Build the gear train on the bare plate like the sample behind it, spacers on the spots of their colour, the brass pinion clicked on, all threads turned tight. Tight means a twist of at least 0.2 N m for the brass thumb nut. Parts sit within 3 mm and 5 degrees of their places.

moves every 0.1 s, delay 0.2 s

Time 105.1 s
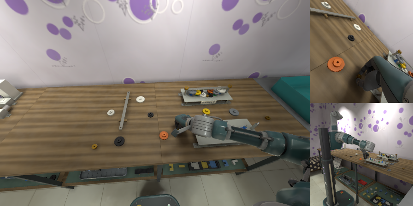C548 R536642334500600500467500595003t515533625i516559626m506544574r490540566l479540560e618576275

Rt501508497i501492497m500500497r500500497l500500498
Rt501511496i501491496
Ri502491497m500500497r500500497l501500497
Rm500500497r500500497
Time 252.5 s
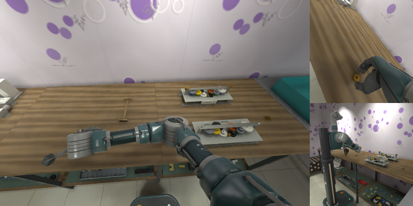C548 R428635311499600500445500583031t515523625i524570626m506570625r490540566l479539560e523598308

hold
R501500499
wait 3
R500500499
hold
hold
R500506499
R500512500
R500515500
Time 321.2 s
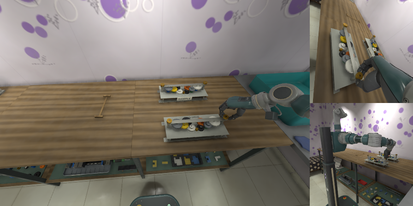C548 R593616338500600499426500567017t516531624i525565625m507563626r490543556l478542551e628553246

R500500498500541500500
R500500499500540500500
R500500499500540499500
R499500499500542499500t500510498m500495498
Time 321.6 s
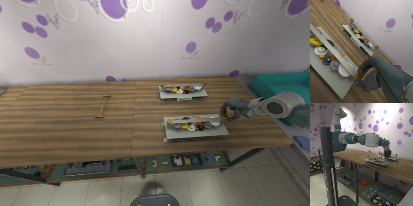C548 R593617338500600499474501597017t516531624i524565625m506561625r490543556l478542551e629553240

R499500499501547499500
R499500500501551500500
R499500500500555500500
R499500500500553500500t500508498i499496499m500498499
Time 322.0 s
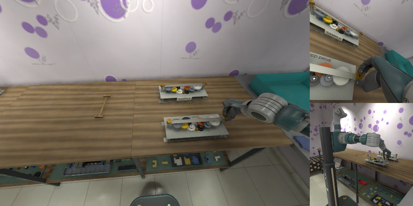C548 R593617338500600500532500595016t516530625i524564625m506560625r490543556l478542551e629553245

R500500500500535499500t501503499i500499500m500499500
Rt501500500i500502500m500501500
Rt503500500i500503500m500502500
Rt503500500i500504500m500503500
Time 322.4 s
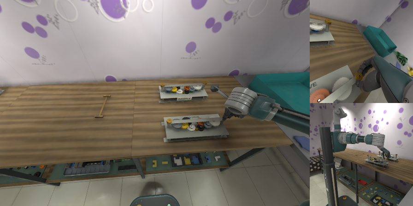C548 R593616338500600500583499555018t513528625i523562625m506560625r490543556l478542551e626554262

Rt502500499i500504500m500503500
Rt501496499i500507500m500508500r500499502l500499501
Rt501490499i500511500m500513500r500498504l500498503
Rt501485499i500514500m500516500r500497505l501498506
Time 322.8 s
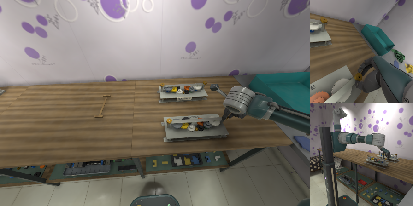C548 R594617339501600500584499554024t515525625i524566625m506562625r490543556l478542551e626554263

Rt500490499i500509500r500499506l501499503
Rt499496500i500504500l501498503
Rr500500504l501499503
Rr500500502
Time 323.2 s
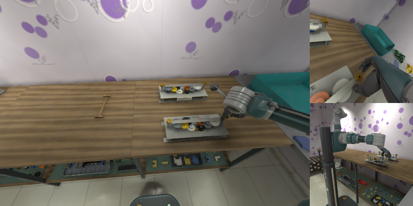C548 R593617338501600500584499554051t516513624i524580625m506578625r490540561l478540556e626554263

Rr500500502l500500502
R499499499500501500500
Rl500500501
hold
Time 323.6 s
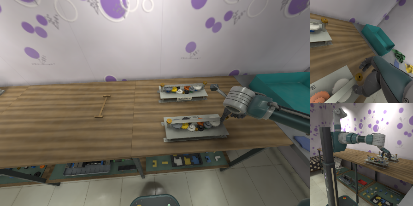C548 R594617338501600500585500553052t515513624i524581625m506580625r490541565l479539559e626554263

hold
R502500502
R506500506
R508500510
R505500512
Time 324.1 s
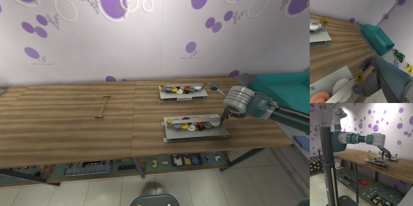C548 R594617339501600500585500553052t515513624i524581625m506580625r490541566l479539559e626554263

R503500513
R505499512t501504500
R508499508t501506500
R511499504t500508500
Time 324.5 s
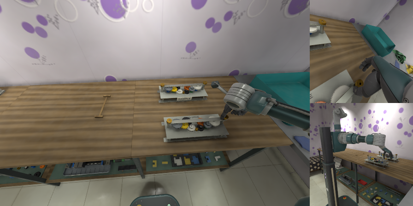C548 R596617344500600500585500553056t515509624i524581625m506580625r490541566l479539559e625554265

R513499500t499510500
R513499495500500500500
R510499490t494509499
R507500486t490507499
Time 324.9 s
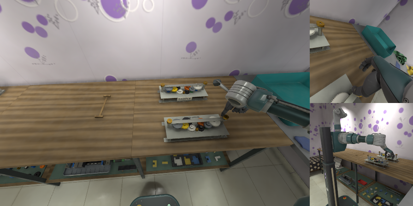C548 R600617346500600500585500553055t520510625i524581625m506580625r490541566l479539559e625554265

R501500484t487502499
R495501484t488496500
R489500488t492492500
R487500493t496490501
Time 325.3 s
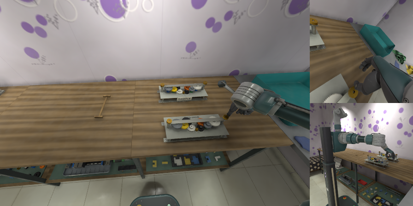C548 R603617342500600500585500553041t517524623i524581625m506580625r490541566l479539559e626554260

R486500499t502493501
R487500503t506494501
R490499507t507496501
R494499511t509498501
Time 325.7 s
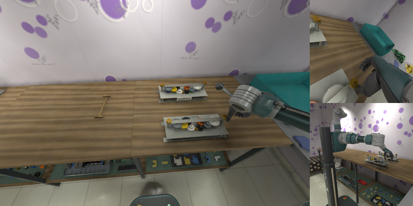C548 R599617340500600500585500553050t508515624i524581625m506580625r490541566l479539559e626554261

R499499512t509501501
R503499511t508504500
R508499508t505506500
R511499504t501505500
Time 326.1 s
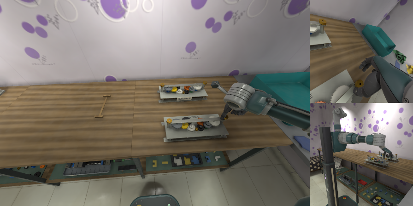C548 R596617344500600499584500554058t515507625i524581625m506580625r490541566l479539559e625555265

R512499499t499505500
R511500494t497503500
R509500490t494503499
R506500486t491502499
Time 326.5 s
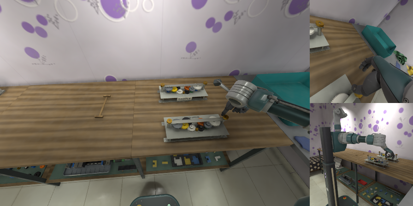C548 R600617346500600500585500553053t522512625i524581625m506580625r490541566l479539559e625554264

R501500484t488500500
R495501484t486495500
R489502487t487489501
R485501492t491486501
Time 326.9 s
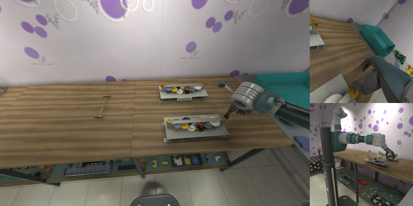C548 R603617343500600500585500552041t522524623i524581625m506580625r490541566l479539559e626554259

R484500498t497487501
R486500503t500492500
R490500504t504497500
Rt506502500
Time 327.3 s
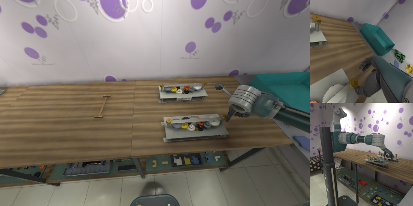C548 R599617340500600500585500553053t508512624i524581625m506580625r490541566l479539559e626554261

R498499499t505504500
Rt504504500
Rt503505500
R499499500
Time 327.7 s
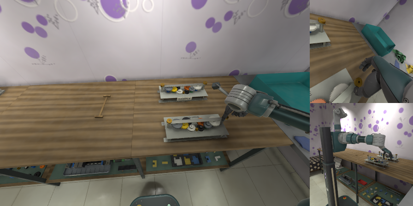C548 R596617341500600500585500553055t513510624i524581625m506580625r490541566l479539559e626555263

R499499505
R500499510t502505500
R503499512
R506499510t502507500
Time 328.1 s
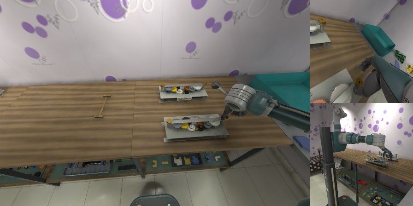C548 R596617342500600500585500553055t515510624i524581625m506580625r490541566l479539559e625555264

R510499507t500508500
R512499502t499509500
R513500497t497508500
R511500492t495507500
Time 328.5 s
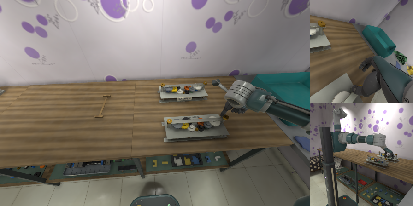C548 R599617346500600500585500553053t519512624i524581625m506580625r490541566l479539559e625555265

R508500487t493504500
R503500485t491499500
R497501485t491495500
R492501487t493491500
